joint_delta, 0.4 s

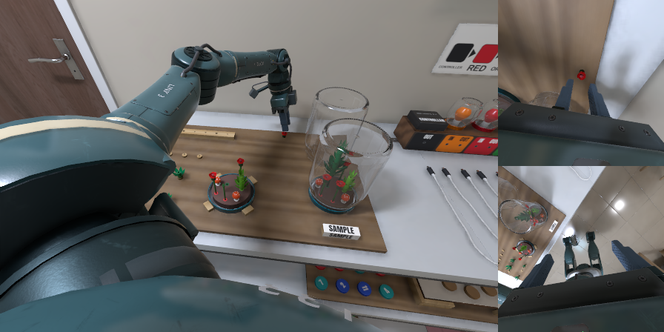R joints 154 13 -126 72 -28 100 -136, 408 -85 1273, 0 0 -100, 0 -100 0, 110. L joints 90 43 -108 38 -62 73 111, 610 431 883, 13 -22 -97, 86 51 0, 29. Torso joints 364. Base. Head 47 44. Camera 86 60 1296, 49 52 -70, 73 -69 0

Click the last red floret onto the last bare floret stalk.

L498507497513498485533500 B500500500
